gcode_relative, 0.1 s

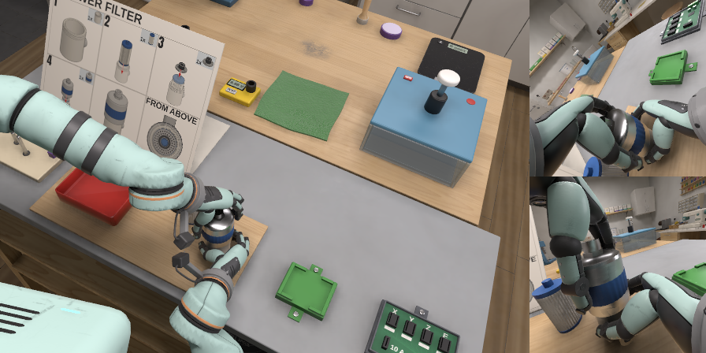R 496 61 29, 50 69 -53, 81 -59 0, 44, tips 13 7 105, 18 63 105, 4 65 105. L 492 63 93, 0 1 -100, -89 46 0, 70, tips 13 2 104, 17 -81 105, 4 -81 106. Base. Camera 126 -155 778, 58 22 -78, 47 -88 10

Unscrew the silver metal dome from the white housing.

T1 G91 G1 X0.0 Y0.0 Z0.0 A0.0 B0.0 C0.0 S29.3
T2 G91 G1 X0.0 Y0.0 Z0.0 A0.1 B0.1 C-2.0 S70.1
